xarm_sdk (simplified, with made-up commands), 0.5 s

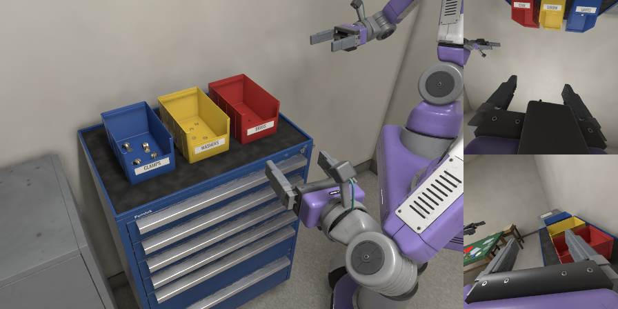R 363 -274 419, 76 65 -7, 63 -75 -17, 94. L 369 337 442, 57 -82 -7, 82 56 6, 94. Camera 355 832 866, 20 -74 -64, -97 -26 0
right.set_servo_cartesian([363.1, -273.9, 419.1, -112.0, -79.3, -27.6])
right.set_gripper_position(850)
left.set_servo_cartesian([369.2, 336.9, 442.3, 137.2, 84.6, 81.7])
left.set_gripper_position(850)

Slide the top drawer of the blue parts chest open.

right.set_servo_cartesian([363.3, -273.9, 419.3, -112.1, -79.3, -27.5])
left.set_servo_cartesian([398.3, 304.7, 379.6, 102.8, 71.8, 48.5])
left.set_gripper_position(579)
